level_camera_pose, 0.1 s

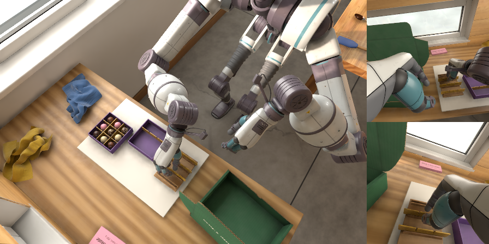R -40 982 299, 13 97 -20, -74 -3 -67, 0, tips 21 43 153, 24 72 155, 9 54 93. L 157 806 354, -38 91 19, 44 0 90, 18, tips 21 -31 153, 23 -84 155, 9 -54 93. Base. Camera 1038, 0 89 46, 100 0 0
R490745325513597480426497433000t500500500i500500500m500500500 L539701339462591519544500590018t500500500i500500500m500500500 B500500500

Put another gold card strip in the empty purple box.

R490746325513597480426497433000t500505500i501493500m500500499 L539701339462591519544500590017i500499500
